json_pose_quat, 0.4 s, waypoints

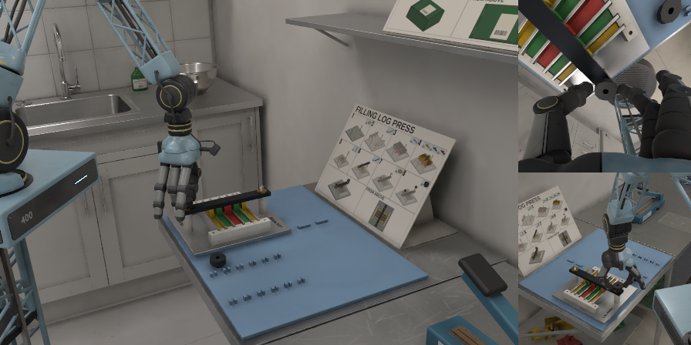R 380 287 919, 0 -5 -100, -6 -100 5, 43, tips 0 -33 176, 30 95 176, 0 33 179, -30 96 176. Camera 896 -880 1489, -24 90 -37, 97 24 -4
{"arm": {"position": [0.380, 0.287, 0.919], "rotation": [0.023, 0.999, -0.032, 0.001], "gripper": 0.043, "thumb": [0.000, -0.033, 0.176], "index": [0.030, 0.095, 0.176], "middle": [0.000, 0.033, 0.179], "ring": [-0.030, 0.096, 0.176]}}

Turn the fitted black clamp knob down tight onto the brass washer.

{"arm": {"position": [0.378, 0.285, 0.919], "rotation": [0.028, 0.915, 0.403, 0.012], "gripper": 0.044, "thumb": [0.000, -0.035, 0.176], "index": [0.030, 0.121, 0.160], "middle": [0.000, 0.033, 0.178], "ring": [-0.030, 0.121, 0.160]}}
